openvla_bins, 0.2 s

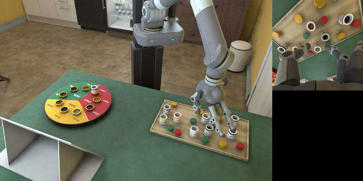R 292 105 946, 0 79 61, 53 52 -67, 46, tips 0 -35 176, 30 124 157, 0 34 178, -30 122 159. Base. Camera 769, -1 -80 -60

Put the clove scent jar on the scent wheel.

147 140 126 128 128 128 77 128 128 128 128 128 128 128 128 128 128 128 128 128 128 128
